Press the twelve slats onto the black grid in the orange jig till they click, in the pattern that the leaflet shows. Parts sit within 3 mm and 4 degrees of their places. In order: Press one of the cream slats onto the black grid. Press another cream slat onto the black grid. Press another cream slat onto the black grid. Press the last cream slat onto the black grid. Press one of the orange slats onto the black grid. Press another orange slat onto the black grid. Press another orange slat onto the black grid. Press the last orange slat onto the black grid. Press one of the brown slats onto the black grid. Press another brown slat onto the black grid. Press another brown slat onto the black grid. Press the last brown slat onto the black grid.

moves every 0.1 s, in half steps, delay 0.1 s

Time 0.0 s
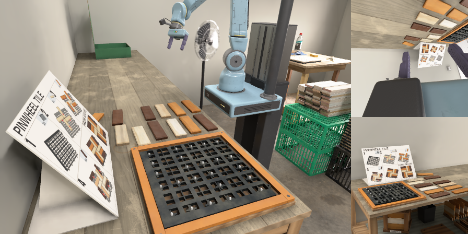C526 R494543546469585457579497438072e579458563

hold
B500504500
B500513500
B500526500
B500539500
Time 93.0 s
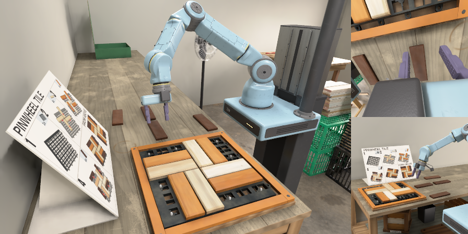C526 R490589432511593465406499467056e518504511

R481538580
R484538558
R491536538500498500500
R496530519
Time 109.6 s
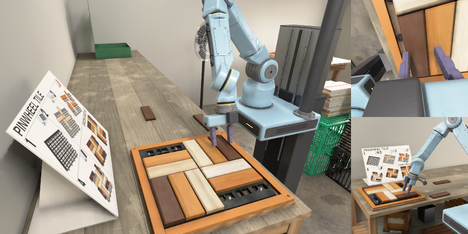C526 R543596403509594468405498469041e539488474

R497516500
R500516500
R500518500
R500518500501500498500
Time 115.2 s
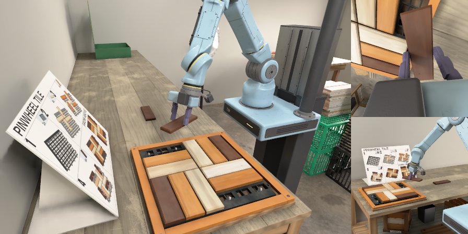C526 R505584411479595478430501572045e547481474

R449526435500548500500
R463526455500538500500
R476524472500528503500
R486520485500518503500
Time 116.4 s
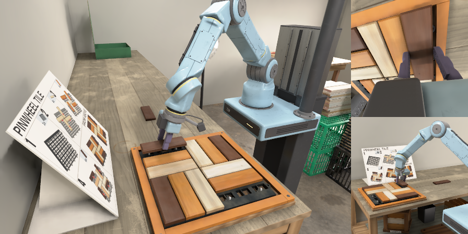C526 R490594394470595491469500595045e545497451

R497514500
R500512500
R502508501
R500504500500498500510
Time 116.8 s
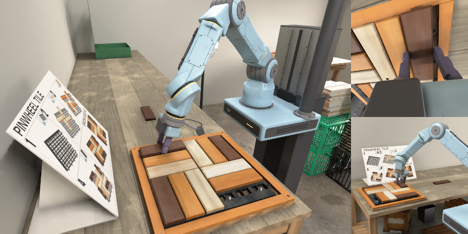C526 R490597394470595491469499595045e544499450

R500502500500500500507
hold
hold
hold
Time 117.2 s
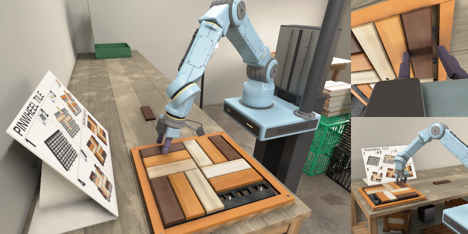C526 R490597394470595491469499595052e544499450

R500492500
R500486500
R496488505
R493496512502498501474
R493502512
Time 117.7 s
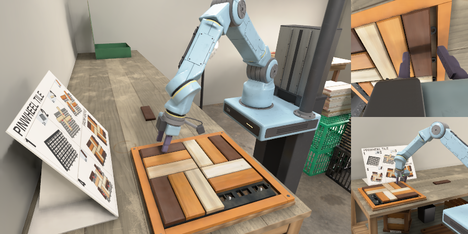C526 R490595394470595491469499595052e544498450

R495508506
R499516502
R500520500e491510498
R502518501
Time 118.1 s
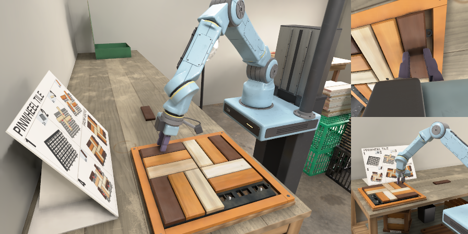C526 R488596396470595491468498595027e543499451

R500524500
R500526500
hold
hold
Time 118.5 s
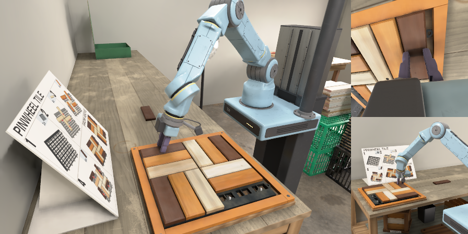C526 R488597396469595491468499595026e543499451

R502498501
R499472504501504498500
R490448520500518500500
R482438541499534502530
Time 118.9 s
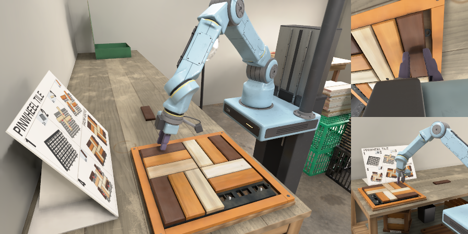C526 R488594397469595492471498596026e543498452

R470452575499550502500
R461466603500560500500
R456480617500564500500
R454490623499566502500
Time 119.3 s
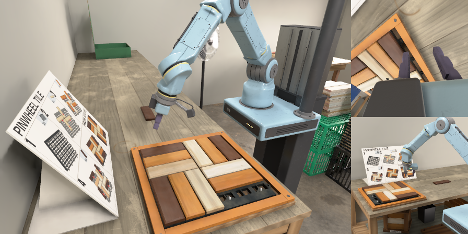C526 R482584415468595504509499600052e547490457

R457500625500564503500
R459508626502562501500e480498527
R459514626502562501500e471504529
R461520628502562501500
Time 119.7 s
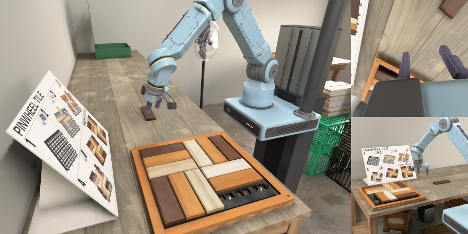C526 R474584438471594517549500587056e545488463

R464526623502560501500
R465532618502558501500
R470536605502554501500
R478538583503546500500
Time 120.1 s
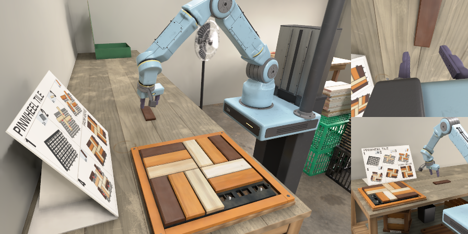C526 R466590468481594530585500552056e538491468

R485538561501536498500
R489538542500526500500
R494530525502516501500
R497520510
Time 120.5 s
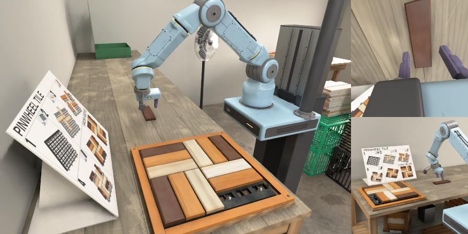C526 R463598480489594534595500531056e531498470

R500510503500500500500
hold
R500500500
hold
R499502502
R496508509
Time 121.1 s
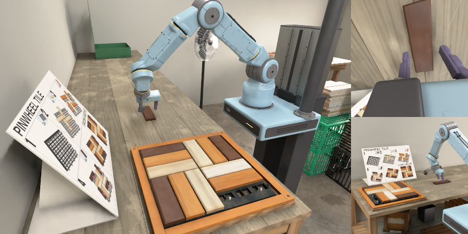C526 R463600481490593534596500529056e529500470

R493516520501502498500
R496520519
R499518512
R502512504
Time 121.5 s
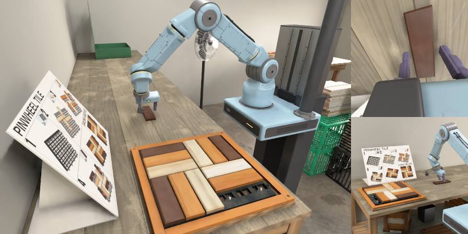C526 R462603484491593535596499528056e527502470

R502506501500500500460
R500502500500500500460
R500500500500500500460
R500500500500500500460
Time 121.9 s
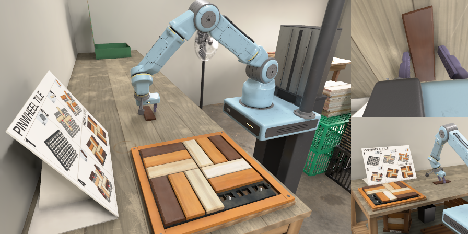C526 R462605485491593535596499528054e527503470

R500500500500500500490
R500500500500500500490
R500496500500500500490
R500476500
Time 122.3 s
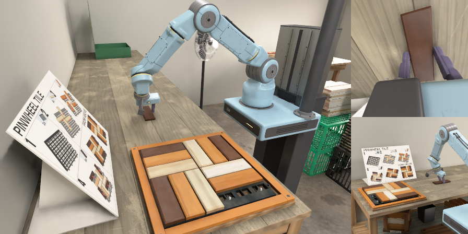C526 R462605485491593535596499528045e527503470

R502456497500498500500
R510442480500490500500
R522438459500480500500
R538442431500470500500e554450490
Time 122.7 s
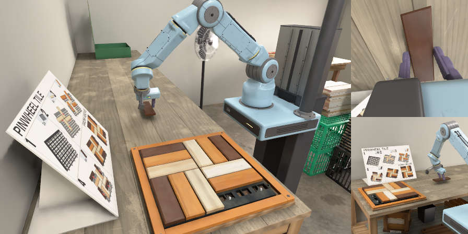C526 R463597483490593535595499531045e530498471

R554454410500464500500e559454481
R560466398500464500500e560462472
R563474395500464500500e557470470
R564480396500466500500e553476469
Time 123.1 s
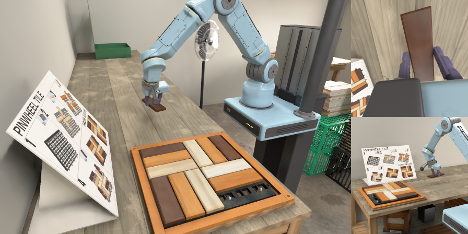C526 R473587465481593531585499553045e543488467

R564484396500466500500e549482471
R566488394500468500500
R567492393500466500500
R566492394500466500500
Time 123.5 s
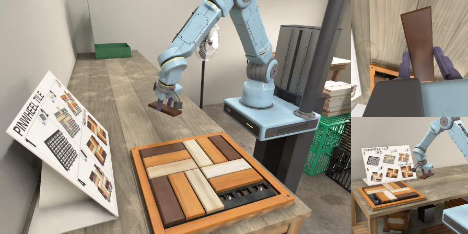C526 R486583442474593525568499573045e554483460

R567494395498468499500
R567496395498468499500
R567498395500468500500
R567502395500466500500
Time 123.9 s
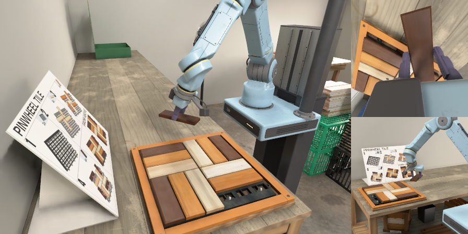C526 R501582419469593518548500588045e562483453

R570502392500466500500
R568504394500466500500
R569506397500466500500
R570508395497466500500
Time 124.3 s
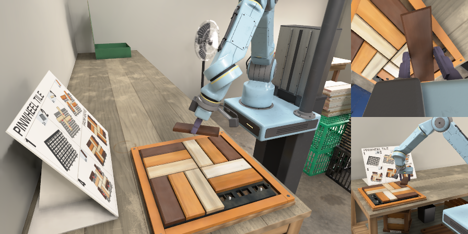C526 R515582396465593510525499597045e569486445

R571510393497466500500e517528460
R569512397498464499500
R569514399498464499500
R564516410500466500500
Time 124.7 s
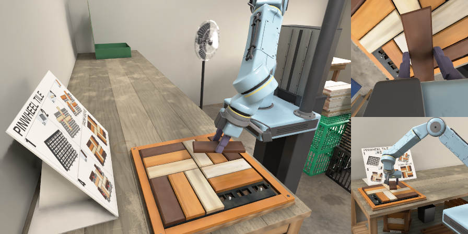C526 R530584373464593500499500600045e573492436

R553518425500470500500
R539520444498474499500
R528518459497478500500
R519516474499484502500
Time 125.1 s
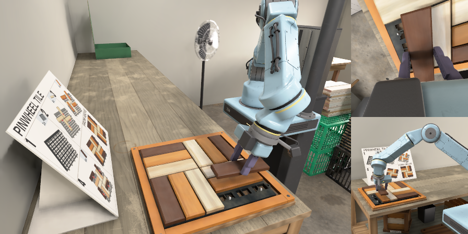C526 R541588356465593492476500597045e576500429

R511514486500492500500
hold
hold
hold
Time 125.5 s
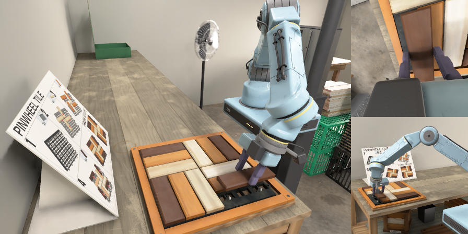C526 R544591352466593489469500595045e577502426

hold
R499502492
R499506482
R499512474
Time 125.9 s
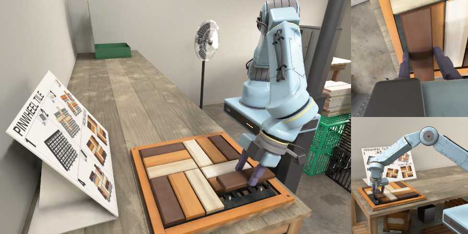C526 R544591351466593489469500595045e577503426

R498516476
R497518483
R499518492
R500514497
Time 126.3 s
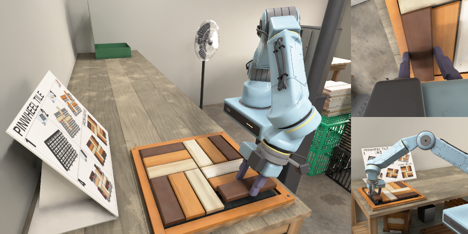C526 R543595347466593489469500595045e576508422

R501510498
R500508500502502501500
R500506500502502501510
R502502501500500500507
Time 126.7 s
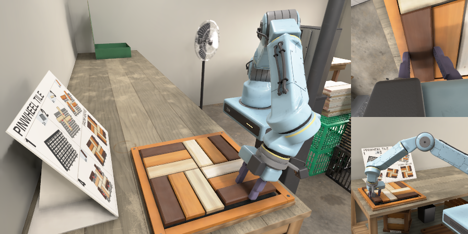C526 R543597347466593489470500595045e576510421

hold
hold
hold
R500494497
R500488497
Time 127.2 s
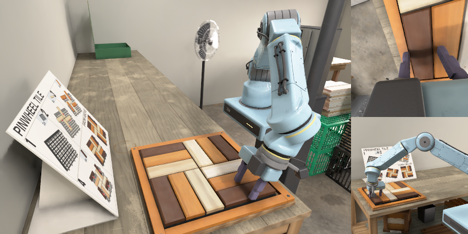C526 R543597347466593489470500595052e577510421

R498488506
R495494514500500500474
R493502512
R495508506
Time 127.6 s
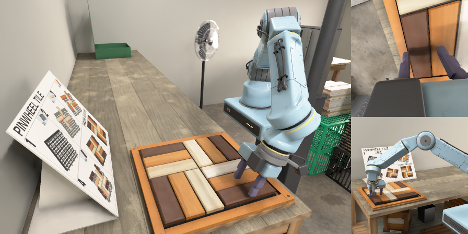C526 R543595347466593489470500595052e576508422

R498516503
R500520500
R500520500
R500524500
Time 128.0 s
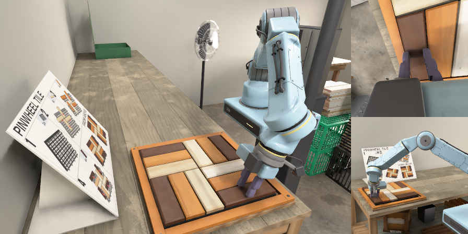C526 R542597349465593489470500595026e576509422

R500526500
hold
R500526500501500498500
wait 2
R500500500
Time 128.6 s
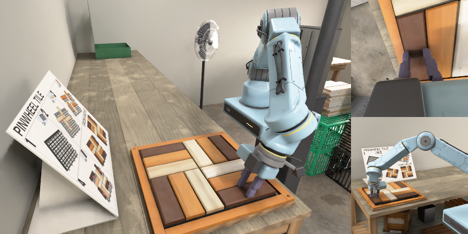C526 R542597349465593490470499595026e576509422

R502474501
R504444508
R507424520500500500540
R513422540500500500540
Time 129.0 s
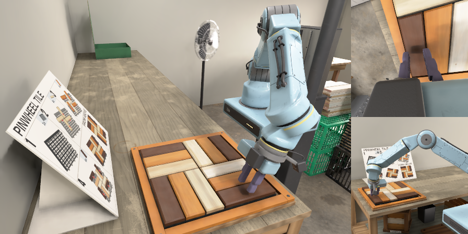C526 R542594349465593490470499595026e577505424

R521420555500500500540
R526418566500500500534e515420568
R527426572
R523440567
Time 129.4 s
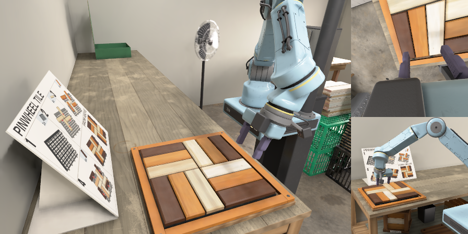C526 R546576359465593490470499595059e580489436

R523450557
R518462546
R513472537
R508482523
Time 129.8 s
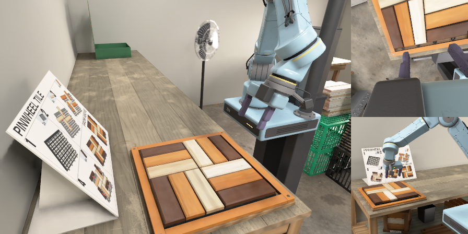C526 R552563373465593490470499595072e584478449

R505490514
R502496507
hold
hold
